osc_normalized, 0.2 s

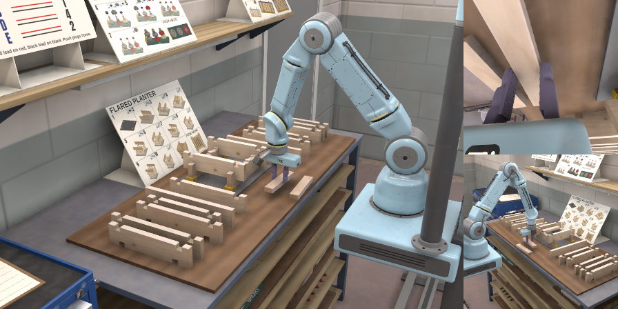R 459 -6 55, 0 0 -100, 100 -6 0, 29. Base. Camera -176 1446 795, 45 -81 -39, -88 -48 0

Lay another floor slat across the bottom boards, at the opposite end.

[0.000, 0.001, 0.173, 0.003, 0.006, -0.217, 1.00, 0.000, 0.000, 0.000]
